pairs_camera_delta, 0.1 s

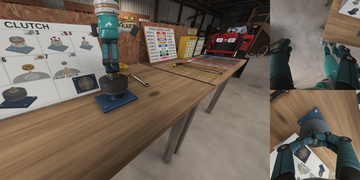R -70 -64 308, 1 87 50, 11 49 -86, 7, tips 0 -14 129, 12 7 128, -12 14 131. L -489 -131 -203, 0 87 50, 70 -36 62, 126, tips 0 75 145, 12 -74 147, -12 -74 147. Base. Head -46 30. Camera 213, 0 -87 -50

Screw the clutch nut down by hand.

R: position x=-1 y=+2 z=-4 rotation rx=+0.0 ry=+23.7 rz=+13.8 grip=-7 thumb thumb_x=+0 thumb_y=+6 thumb_z=-3 index index_x=+0 index_y=+0 index_z=-1 middle middle_x=+0 middle_y=-7 middle_z=-3 | L: position x=+0 y=+0 z=+0 | base forward=+0 left=+0 turn_left=+0.0
